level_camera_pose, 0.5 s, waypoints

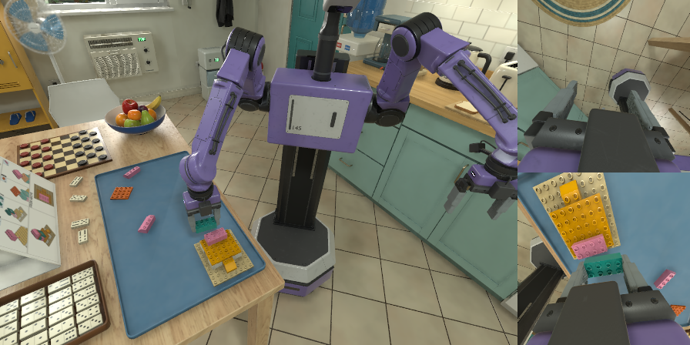R -142 627 542, -1 100 0, -92 -1 -40, 62. L 558 480 477, 0 100 0, -98 0 18, 94. Base. Camera 720, 2 62 78, 100 -3 0
R464657386499600500408499460062 L640620369500600500402500518094 B500500500

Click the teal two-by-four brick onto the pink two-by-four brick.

R472657382500600500414500449051 L639620369
